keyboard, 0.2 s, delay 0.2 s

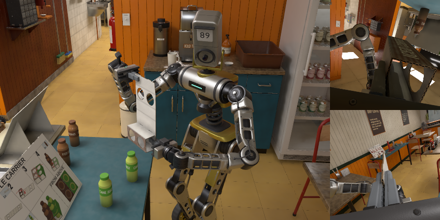R -114 481 1318, 61 0 -80, -79 6 -60, 2. L -52 755 1242, -60 1 80, -80 1 -60, 2. Base. Camera 1744, 0 44 90, 100 -1 0

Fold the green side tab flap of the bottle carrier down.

R> a10 f7 s8 i13 l17 x2 L> x2
